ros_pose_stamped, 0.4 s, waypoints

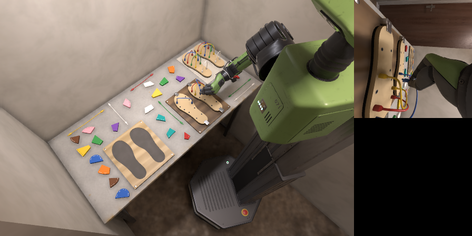R 129 -443 91, 79 -29 -54, 41 90 13, 0, tips 16 39 124, 16 53 126, 6 44 67, -10 41 59. Base. Camera 440 253 1105, -12 -48 -87, -98 22 1
pose: {position: {x: 0.1293, y: -0.4426, z: 0.0912}, orientation: {x: 0.217, y: 0.850, z: -0.047, w: 0.477}}
gripper: {position: 0.0000}
thumb: {thumb_x: 0.0156, thumb_y: 0.0389, thumb_z: 0.1244}
index: {index_x: 0.0163, index_y: 0.0534, index_z: 0.1256}
middle: {middle_x: 0.0065, middle_y: 0.0436, middle_z: 0.0668}
ring: {ring_x: -0.0098, ring_y: 0.0415, ring_z: 0.0595}
base: {forward: 0.0000, left: 0.0000, turn_left: 0.000}

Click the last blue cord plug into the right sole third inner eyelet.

pose: {position: {x: 0.1299, y: -0.4447, z: 0.0683}, orientation: {x: 0.229, y: 0.835, z: -0.086, w: 0.493}}
thumb: {thumb_x: 0.0156, thumb_y: 0.0471, thumb_z: 0.1216}
index: {index_x: 0.0176, index_y: 0.0453, index_z: 0.1226}
middle: {middle_x: 0.0065, middle_y: 0.0436, middle_z: 0.0666}
ring: {ring_x: -0.0098, ring_y: 0.0415, ring_z: 0.0594}
